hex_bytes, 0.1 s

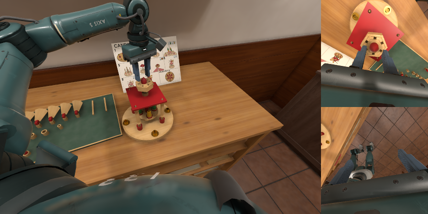R 402 22 138, 0 100 0, 92 0 -39, 110. L -70 278 442, -1 100 -1, -72 -1 -69, 38. Base. Head 23 46. Camera 556, 0 72 70, 100 0 0

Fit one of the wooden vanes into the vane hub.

80080080080080080000073D8B67E0801800839A6F800800800800800
